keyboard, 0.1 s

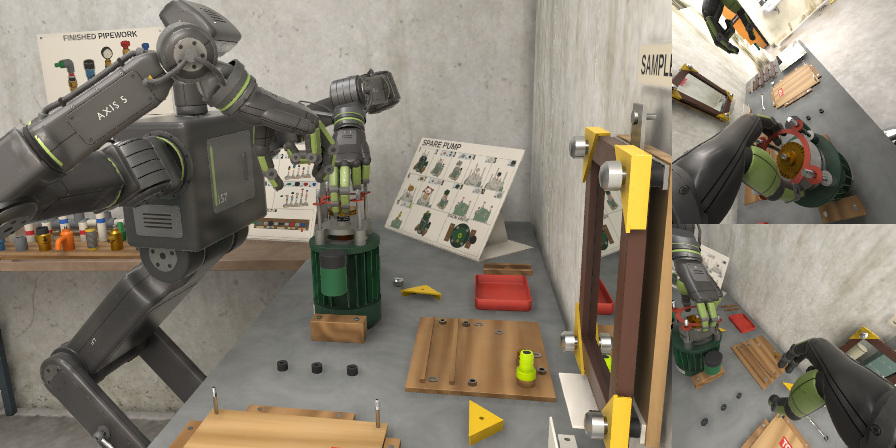R -60 143 826, 10 97 23, 96 -15 23, 43, tips 15 18 124, 24 75 125, 6 76 126, -10 40 66, -22 40 60. L 0 248 1112, 0 100 0, 8 0 100, 73, tips 15 0 124, 24 -93 125, 6 -83 125, -10 -42 56, -22 -41 51. Base. Camera 487, -1 25 97, 100 5 0

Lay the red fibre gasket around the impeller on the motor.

R> x1 L> x1 thumb 0 4 0 index 0 -3 0 middle 0 -2 0 ring 0 2 0
